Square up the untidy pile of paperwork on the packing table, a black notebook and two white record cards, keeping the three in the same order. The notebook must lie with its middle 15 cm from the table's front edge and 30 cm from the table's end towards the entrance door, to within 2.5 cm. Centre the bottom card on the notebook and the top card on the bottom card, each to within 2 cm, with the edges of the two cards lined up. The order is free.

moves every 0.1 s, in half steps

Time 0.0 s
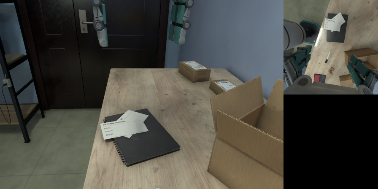C527 R501518335500600500597500525120e395413300

R498498499
R497498503
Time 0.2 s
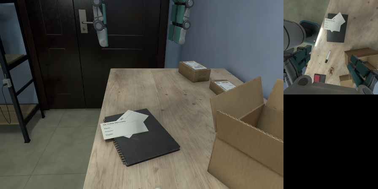C527 R501518335500600500597500525120e395413300

R496498509500502500500
R497498523500506500500
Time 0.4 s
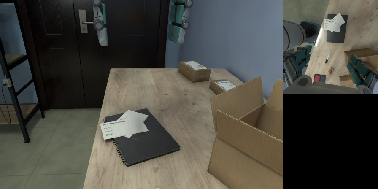C527 R501518337500600500597500523120e395413300

R497496538500508500500
R496496552500510500500
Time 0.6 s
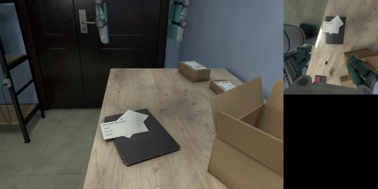C527 R501518342500600500598500520120e396413301

R495498565500514500500
R494508576501514498500
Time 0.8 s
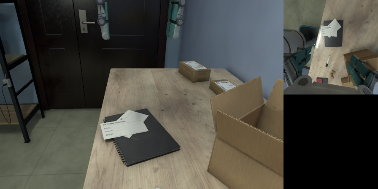C527 R500518350500600499599500514120e398413302

R494524578503514499500
R494548578502516501500
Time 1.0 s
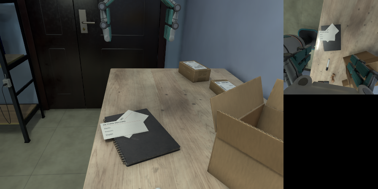C527 R500522359500600500600500509120e402414305

R496574578502516501500
R496602578502516501500
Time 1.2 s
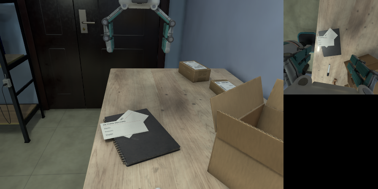C527 R499532368500600499600500502120e408415310

R494622578502516501500
R495620569502514501500
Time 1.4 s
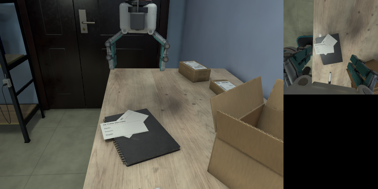C527 R499546376500600500600500496120e417418318

R495606559501512498500
R495580543501508498500
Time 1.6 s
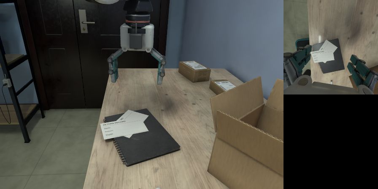C527 R499558383501600499600499492120e425423325

R495552528502506501500
R497528512
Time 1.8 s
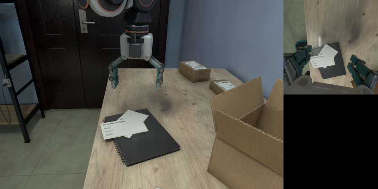C527 R498563385500600500599500490120e429426330

R498508504
hold
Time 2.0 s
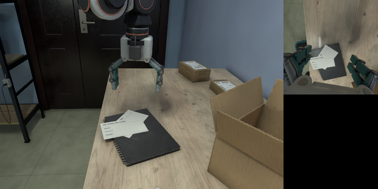C527 R498564386500600500599500490120e430427331

hold
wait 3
R498496495
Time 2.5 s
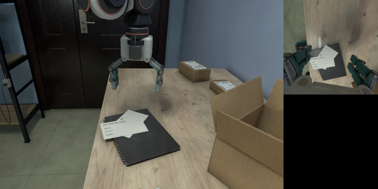C527 R498563386500600500599500490120e430427331

R498494495
hold
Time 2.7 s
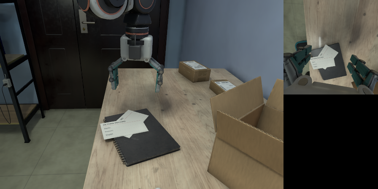C527 R498563385500600500599500490120e430426331

hold
R499496497500500500492
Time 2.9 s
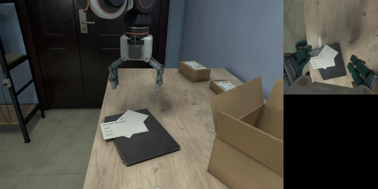C527 R498563385500600500599500490120e430426330

R499492497
R499488497503500499469
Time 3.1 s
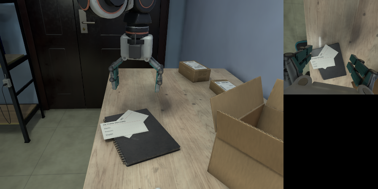C527 R498563385500600500600500490112e429426330

R499482497504500500500
R499480497507500499462
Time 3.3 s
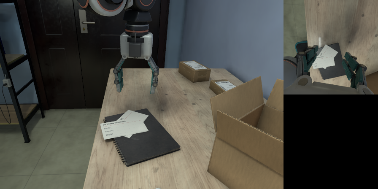C527 R498561386500600501600500490088e428425329

R499486497507500499500
R499500497507500499466
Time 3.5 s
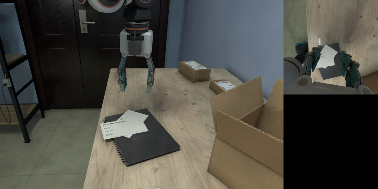C527 R498560385500600504599500490062e427424328

R499528497
R499552497504500500500
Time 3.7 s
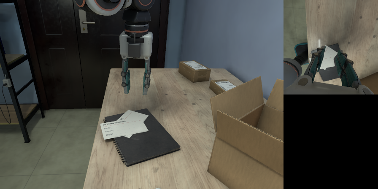C527 R498562385501600506599500490044e429425329

R501564498
R499566497
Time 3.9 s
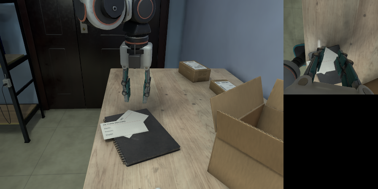C527 R498570385501600507599500490044e433428331

R498552499
R498532499
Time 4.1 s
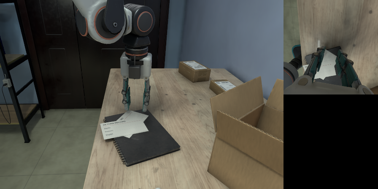C527 R498577386501600507599500490044e437432335

R497516497
R499508497
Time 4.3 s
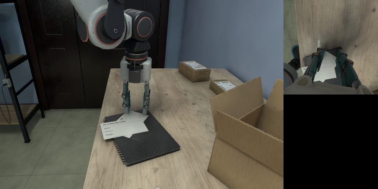C527 R498579385501600507599500490044e439433336

R499504497
R497502497500498500500
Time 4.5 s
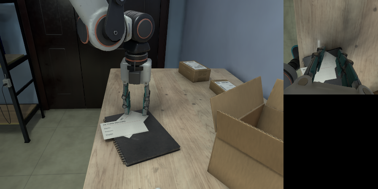C527 R498580385501600507599500490044e439433336

R494500493500488500500
R490502492502480501500
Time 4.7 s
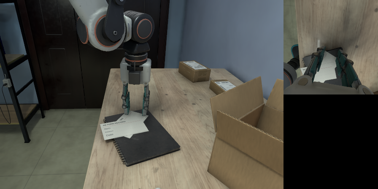C527 R498580385500600507600500494044e439433336

R492502492503484499500
hold
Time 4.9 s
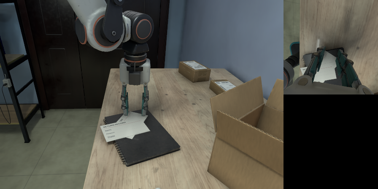C527 R497580385500600508600500500044e439433335

hold
hold
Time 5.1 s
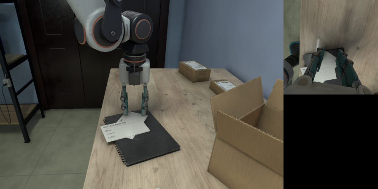C527 R497580384500600508600500501044e439433335

R495500496500494500500
R492500492500486500500
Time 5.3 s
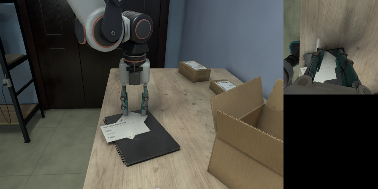C527 R497580384500600508600500502044e439433335

R489500489500476500500
R486500486500468500500
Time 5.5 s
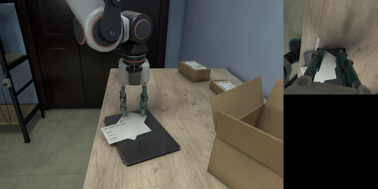C527 R496580383499600507599500511044e438433335

R487500484502466501500
R488500482502464501500
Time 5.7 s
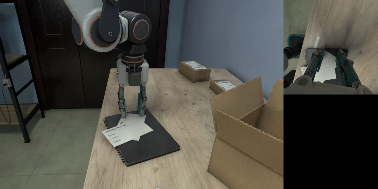C527 R495580382498600508597500523044e438432335

R489500480500462500500
R489500480500464500500
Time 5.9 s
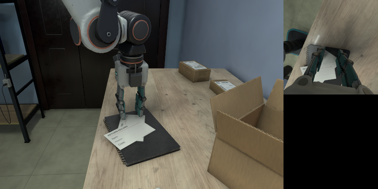C527 R493580380497600507593500537044e438432334

R490500478500464500500
R491500479500464500500
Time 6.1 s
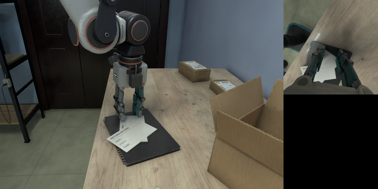C527 R492580378496600507587500549044e438431333

R493500480500464500500
R495500481500466500500
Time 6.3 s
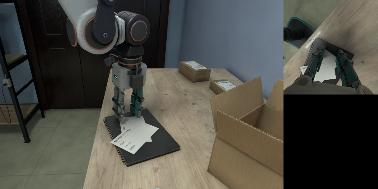C527 R492580376495600506580500561044e438431332

R496500483500474500500
R497498486500482500500
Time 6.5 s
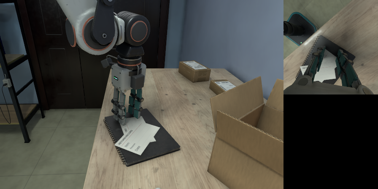C527 R491580375495600505573500569044e438431332

R499490493
R500478494502498501500
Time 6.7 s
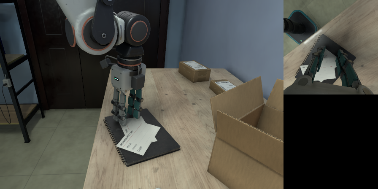C527 R491579374495600505570500571044e437431331

R506470485
R513472473500500500500
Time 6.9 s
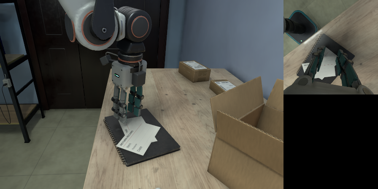C527 R492576373494600506570500571044e436429329

R524482458
R533494447
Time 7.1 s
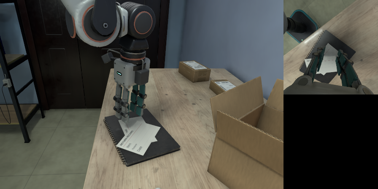C527 R495574369494600506570500571044e436428327

R527498455
R515498474
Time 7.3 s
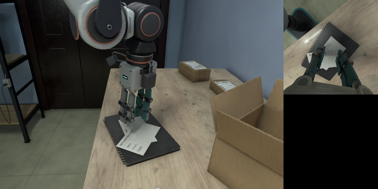C527 R498574364494600506570500571044e437428324

R505498489
hold
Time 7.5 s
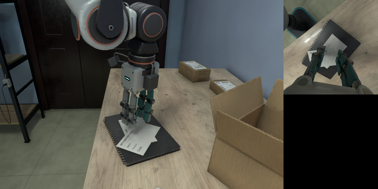C527 R499574363494600506570500571044e438428324

hold
hold
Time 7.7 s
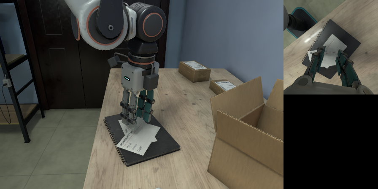C527 R499574363494600505570500571044e438428324

R496506498
R494514500
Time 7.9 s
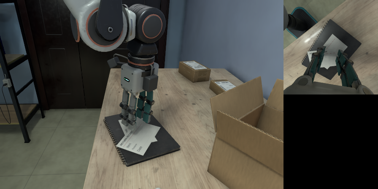C527 R499576363494600505570500571044e438429324

R496518500
R496518498
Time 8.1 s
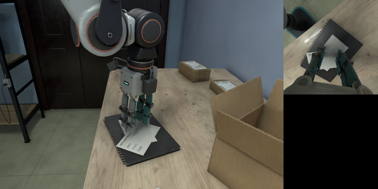C527 R498578363494600505570500571044e439430325

R496512498
R496506498500498500500
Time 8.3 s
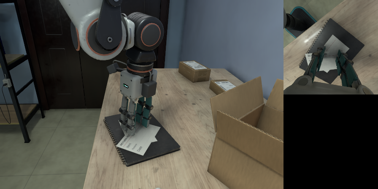C527 R498580363494600505570500572044e441431326

R496502500500488500500
R493500501500478500500
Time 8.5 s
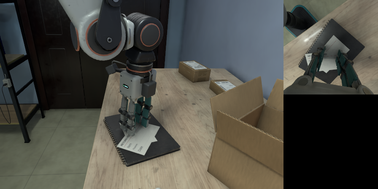C527 R498580363494600505566500576044e441431327

R493500501500482500500
R496500500
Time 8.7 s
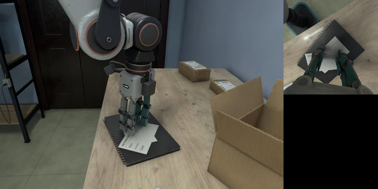C527 R497580363494600504561500579044e441431327

hold
hold
R496500500502494501500
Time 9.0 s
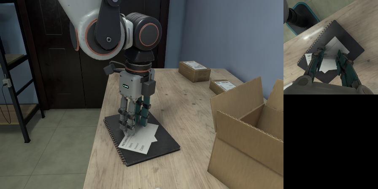C527 R497580363494600504561500579044e441431327

R493500501502486501500
R490500502502476501500
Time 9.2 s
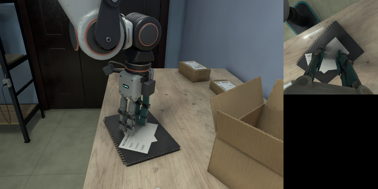C527 R497580364494600504557500582044e440431327

R488500504502468501500
R485500505500464500500
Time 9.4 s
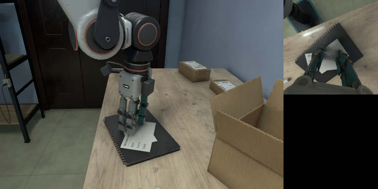C527 R496580364494600504547500588044e440431327

R483500504500462500500
R483500504501462503500
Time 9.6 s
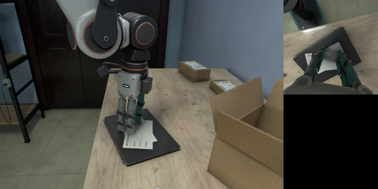C527 R494580365493600502534500594044e439431328

R485500500501462503500
R485500500502462501500
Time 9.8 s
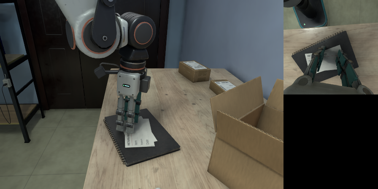C527 R493580365493600502520500598044e439430329

R483500499500464500500
R487500499499472502500
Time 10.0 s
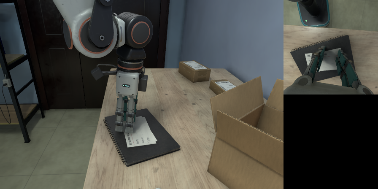C527 R491580365493600500507500600044e438430329

R492498499499482502500
R495488496502490501500
